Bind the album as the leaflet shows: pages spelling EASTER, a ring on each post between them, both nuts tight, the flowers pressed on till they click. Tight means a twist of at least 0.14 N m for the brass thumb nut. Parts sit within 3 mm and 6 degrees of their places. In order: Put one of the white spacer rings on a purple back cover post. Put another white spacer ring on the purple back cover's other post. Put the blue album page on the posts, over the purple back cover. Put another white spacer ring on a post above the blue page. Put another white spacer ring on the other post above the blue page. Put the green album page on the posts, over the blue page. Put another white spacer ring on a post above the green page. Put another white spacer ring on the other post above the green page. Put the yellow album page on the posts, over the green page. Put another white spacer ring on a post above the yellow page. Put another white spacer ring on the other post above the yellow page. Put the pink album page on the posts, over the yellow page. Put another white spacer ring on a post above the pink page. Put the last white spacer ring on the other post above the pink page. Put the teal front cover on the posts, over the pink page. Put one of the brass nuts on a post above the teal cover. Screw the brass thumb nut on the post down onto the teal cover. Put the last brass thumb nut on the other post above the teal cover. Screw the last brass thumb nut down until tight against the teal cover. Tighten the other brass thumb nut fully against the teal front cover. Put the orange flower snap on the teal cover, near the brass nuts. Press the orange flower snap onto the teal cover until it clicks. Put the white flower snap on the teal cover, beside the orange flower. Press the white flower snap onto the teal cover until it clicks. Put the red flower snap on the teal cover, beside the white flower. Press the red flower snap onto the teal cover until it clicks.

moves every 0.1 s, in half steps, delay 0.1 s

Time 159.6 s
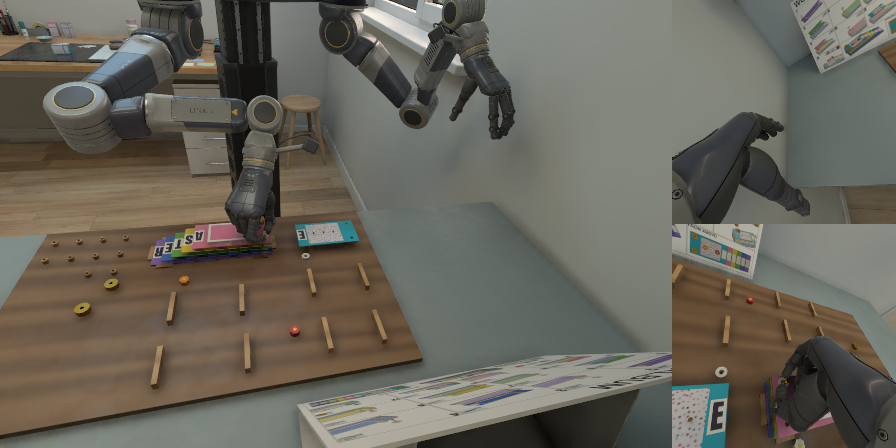C538 R478617379513599496471500404004t518532607i519558608m507543568r490541561l479540555e402565392 L587571435503600497444504583096t515512623i521394624m504394625r487393622l472396602e571586499

Rt500494501i499508500m500500502r500500502l500500502
Rt500497500i499507500m500500504r500499503l500499502
Rt500498499m500500505l500499503
Rr500500502
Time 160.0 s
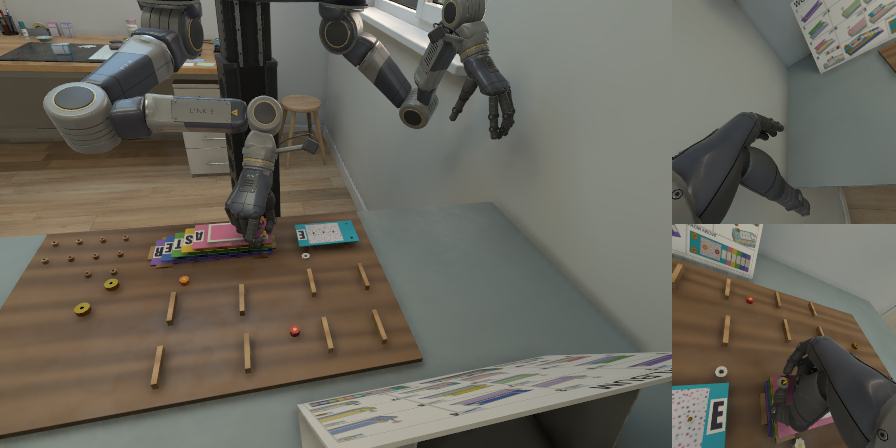C538 R478617380513599496471500404013t518527608i518566608m507543571r491540563l479539557e402565392 L587571435503600497444504583096t515512623i521394624m504394625r487393622l472396602e571586499

Rt500500499r500500502l500500502
R498492500
R498480500r500500502
R498474500500496500500
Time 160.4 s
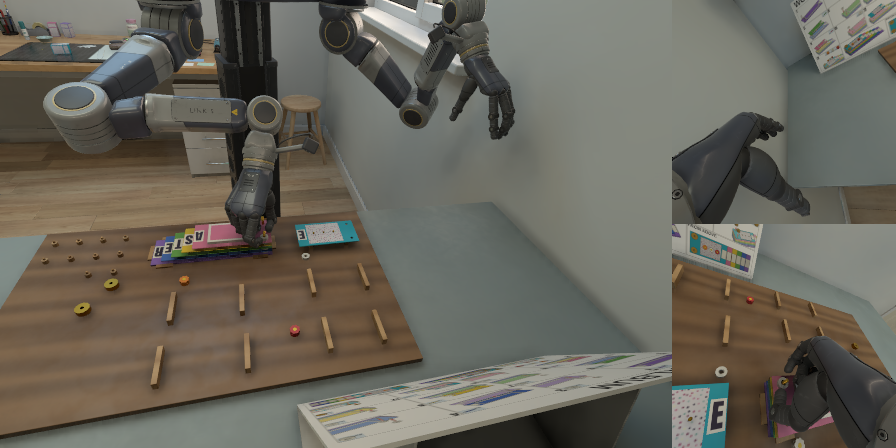C538 R477616380513599496471500404014t518526607i518567608m507543574r491540565l478539559e402565392 L587571435503600497444504583096t515512623i521394624m504394625r487393622l472396602e571586499

R498478502500486500500m500500501
R502482500500476500500e477478499
R506486499500468500500e471476500
R510490500500464500500e472480502
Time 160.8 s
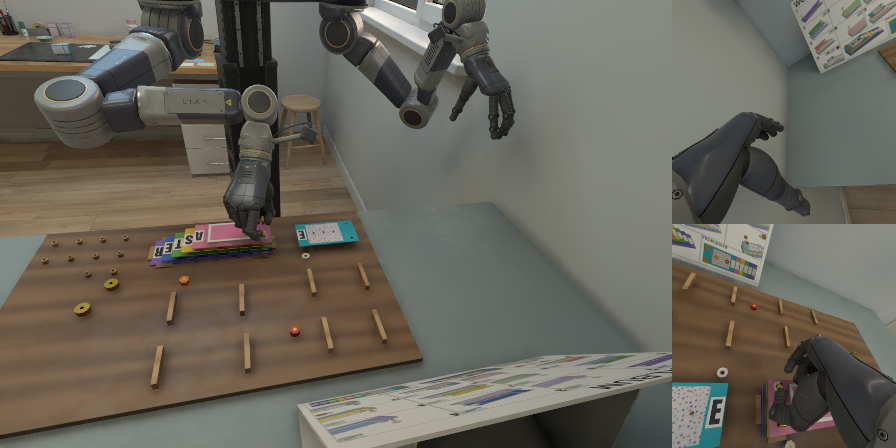C538 R478612379514599497481500402014t518526607i518567608m507543574r491540566l478539559e399562392 L587571435503600497444504583096t515512623i521394624m504394625r487393622l472396602e571586499

R514492499500462500500e474484503
R516494499500462500500e477488505
R516496499500462500500e477488505
R516496499500462498500e475486505
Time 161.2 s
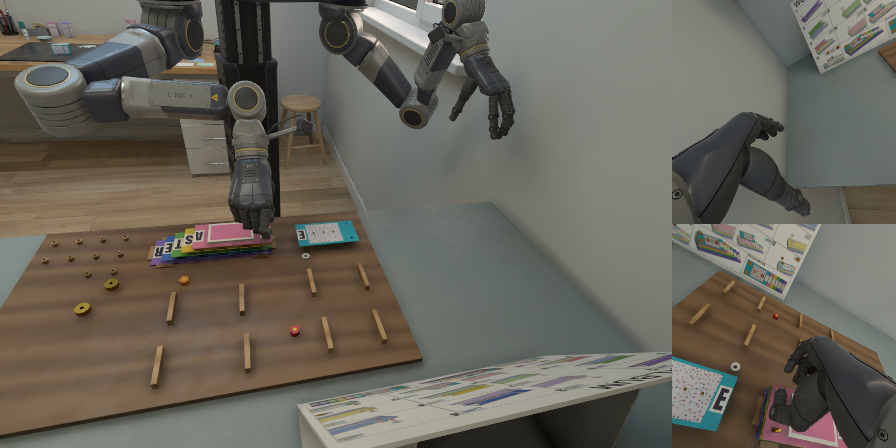C538 R481610379513599501509500400014t518526607i518567608m507543575r491540566l478539559e394558392 L587571435503600497444504583096t515512623i521394624m504394625r487393622l472396602e571585499

R516496499500464498500
R516498499500464500500
R516498499500464500500
R516498499500462498500
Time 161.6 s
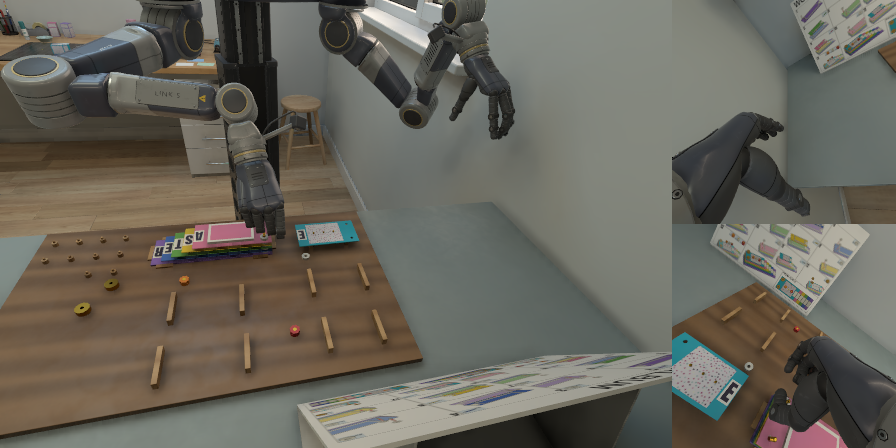C538 R485610379512599505537500407014t518526607i518567608m507543575r491540566l478539559e390555393 L587571435503600497444504583096t515512623i521394624m504394625r487393622l472396602e571586499

R516498499500462498500e490484502
R516498497500464500500
R516500499500464500500
R516500499500462500500
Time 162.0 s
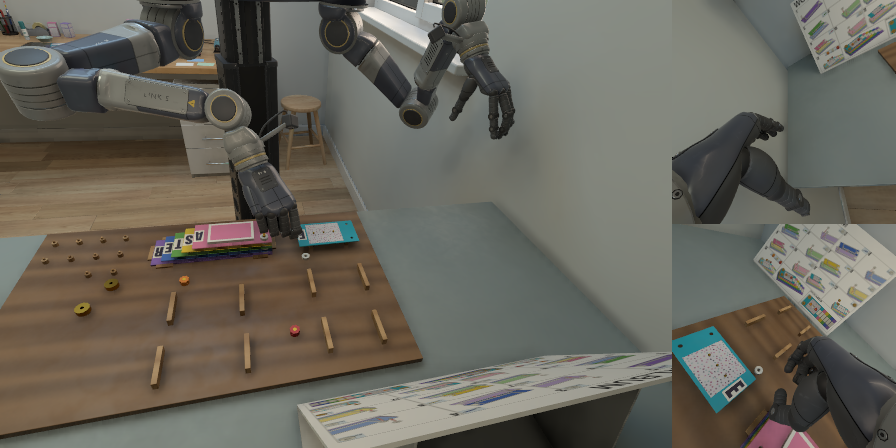C538 R489610378510599508561500421014t518526607i518567608m507543575r491540566l478539559e388552394 L587571435503600497444504583096t515512623i521394624m504394625r487393622l472396602e570585499

R516500499500462500500
R516500499500462498500
R516502501500464498500
R516504501500464500500
